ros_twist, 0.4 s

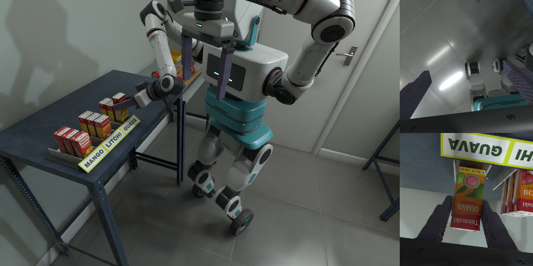R 508 -202 111, 43 -75 -50, 87 49 0, 49. L 412 157 312, 0 0 -100, 0 -100 0, 128. Base. Camera 799 561 573, -55 -57 -61, -75 66 6

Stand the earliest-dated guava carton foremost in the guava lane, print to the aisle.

right_twist: {linear: {x: 0.008, y: -0.011, z: -0.029}, angular: {x: 0.00, y: 0.00, z: 0.02}}
right_gripper: {position: 0.047}
left_twist: {linear: {x: 0.000, y: 0.000, z: 0.000}, angular: {x: 0.00, y: 0.00, z: 0.00}}
left_gripper: {position: 0.128}
cmd_vel: {linear: {x: 0.000, y: 0.000}, angular: {z: 0.000}}
